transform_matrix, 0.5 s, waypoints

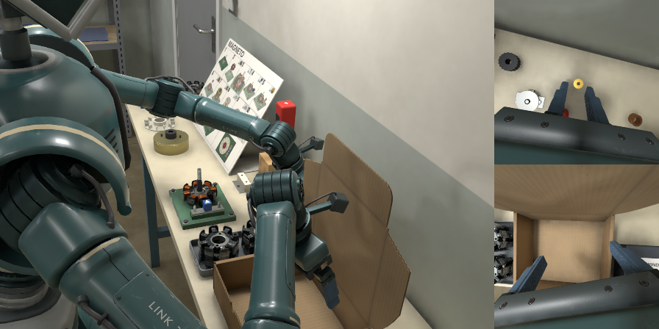R 417 -178 149, 36 10 -93, 26 -97 0, 110. L 581 151 48, 41 0 -91, 1 -100 0, 30. Base. Camera 95 -741 720, 30 82 -49, 94 -33 3
right matrix: 0.897 0.260 0.358 0.417 0.241 -0.966 0.097 -0.178 0.371 -0.001 -0.929 0.149; gripper: 0.110
left matrix: 0.910 0.006 0.414 0.581 0.004 -1.000 0.005 0.151 0.414 -0.003 -0.910 0.048; gripper: 0.030
base: 0.000 0.000 0.000

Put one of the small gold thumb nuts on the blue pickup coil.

right matrix: 0.897 0.260 0.358 0.417 0.241 -0.966 0.097 -0.178 0.370 -0.001 -0.929 0.149
left matrix: 0.910 0.001 0.415 0.593 -0.001 -1.000 0.004 0.148 0.415 -0.004 -0.910 0.017
